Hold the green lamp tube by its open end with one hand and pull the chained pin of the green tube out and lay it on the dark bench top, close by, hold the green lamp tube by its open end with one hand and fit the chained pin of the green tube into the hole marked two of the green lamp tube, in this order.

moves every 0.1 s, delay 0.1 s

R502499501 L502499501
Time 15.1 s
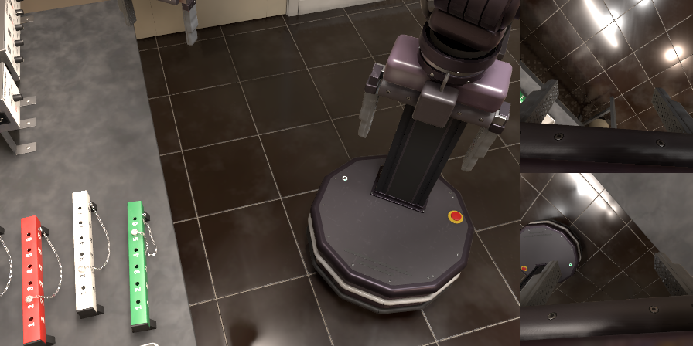C555 R462641424500600500409500541110e495548488 L549615340500600500591500459110e622524379

hold
R501500499499501500500
R499502497497501499500
R498503494495502498500
R497505492493503497500e495515505
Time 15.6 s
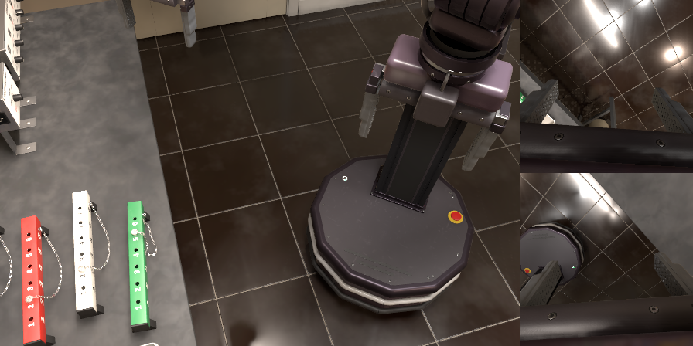C555 R462642423501600497409503542110e494549488 L549615340500600500591500459110e622524379

R496507489491504497500e494520507
R495508485489504497500e493523506
R495509481488504496500e492525504
R495510476487504495500e491528501
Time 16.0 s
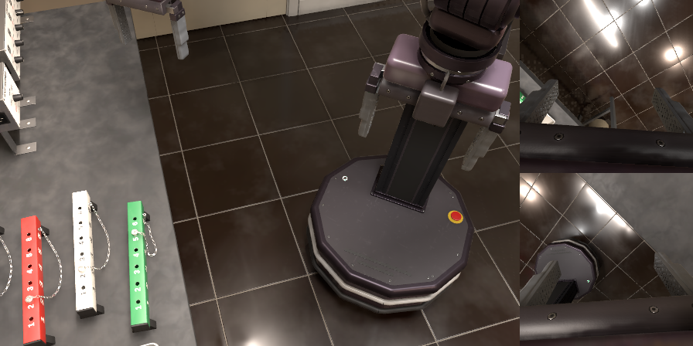C555 R459645417506598482412514546110e493556491 L549614340500600500591500459110e622524379

R496511471487504494500e490531498
R496511466486504494500e490533496
R497511461485503495500e490534492
R499509456485502495500e489534487
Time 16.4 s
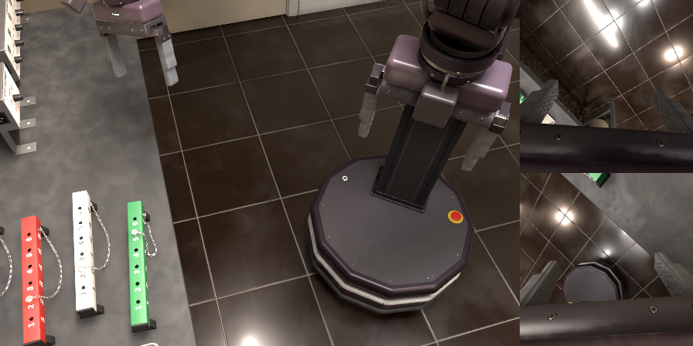C555 R456651403513591462417532546110e489569491 L549615340500600500591500459110e622524379

R501507451485501495500e488532481
R502505446485499496500e489531476
R504501442486498498500e490528471
R507496438487498499500e490522465
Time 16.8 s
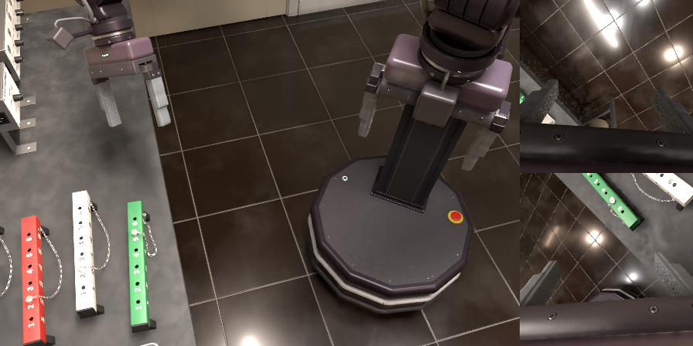C555 R456654380520579442420547537110e484583484 L549615340500600500591500459110e622524379

R511492438489495499500e491516458
R521495442492491499500e493512453
R533501452497485499500e496506449
R543507467502480497500e500503446
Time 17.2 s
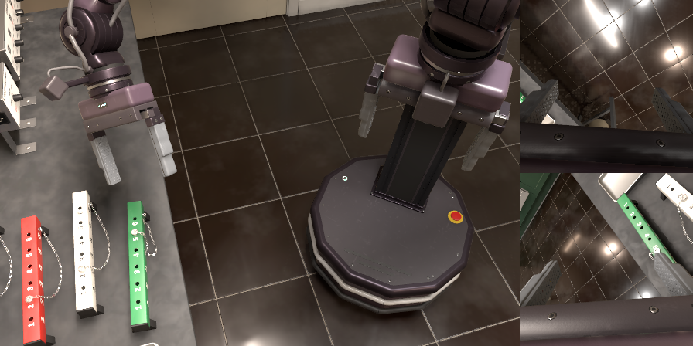C555 R462653353529570435418554521110e481590467 L549614340500600500591500459110e622524379

R545506479504478497500e502499447
R542504487506479498500
R530500489506482502500
R512498490506485508500
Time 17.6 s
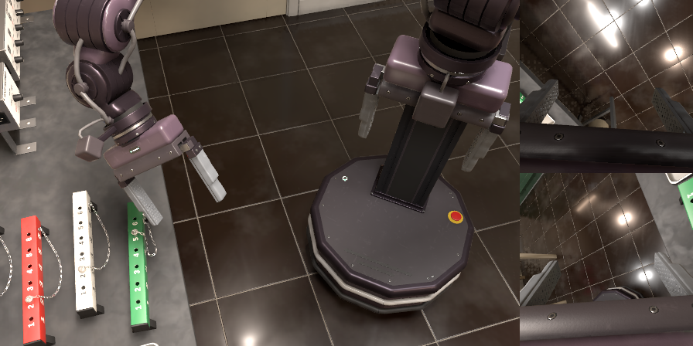C555 R480656343550573453417556498110e481589445 L549615340500600500591500459110e622524379

R491498491506489515500
R473496493505492521500
R463492495504494524500
R461488497504496524500
